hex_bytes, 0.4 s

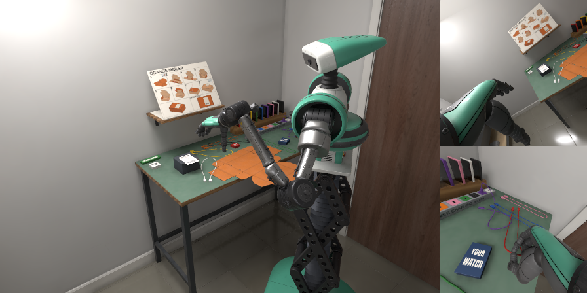R 492 854 1969, -31 91 27, 66 0 75, 0, tips 17 40 107, 19 52 108, 7 45 63, -10 43 57, -22 42 51. L -40 476 1089, -17 96 21, 60 27 -75, 96, tips 15 12 123, 21 -106 124, 4 -106 125, -13 -107 122, -28 -104 102. Base. Camera 1763, -2 42 91, 100 4 0

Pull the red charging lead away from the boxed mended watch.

9B59544E581C8067B6FFF800800800800800800800800800800800800800800800800800800800800800000800800800800800800800800800800800800800800800800800800
